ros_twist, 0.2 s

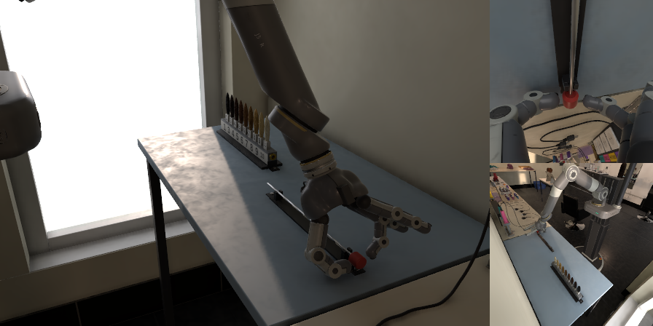R 614 -304 19, 20 -44 -87, 96 -8 26, 35, tips 0 -30 158, 30 121 160, 0 28 160, -30 125 157. Camera 129 -786 500, 43 81 -40, 88 -48 -2

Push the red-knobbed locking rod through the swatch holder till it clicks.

twist: {linear: {x: -0.004, y: -0.001, z: -0.005}, angular: {x: 0.00, y: 0.01, z: 0.04}}
gripper: {position: 0.028}
thumb: {thumb_x: 0.000, thumb_y: 0.000, thumb_z: 0.000}
index: {index_x: 0.000, index_y: 0.000, index_z: 0.000}
middle: {middle_x: 0.000, middle_y: -0.012, middle_z: 0.000}
ring: {ring_x: 0.000, ring_y: 0.000, ring_z: 0.000}
